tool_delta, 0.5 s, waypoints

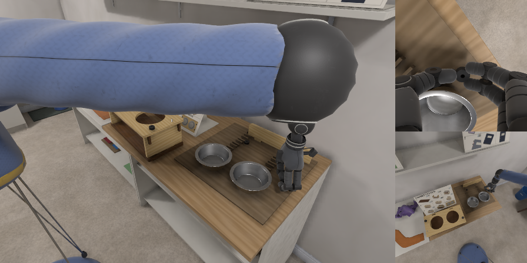R 321 632 595, 0 100 0, 1 0 -100, 12, tips 0 -19 158, 15 16 160, -15 15 160. Base. Camera 685, 0 56 83, 100 0 0

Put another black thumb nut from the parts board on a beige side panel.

R404436426500500453488t500508497i500492496m500492495 B500500500
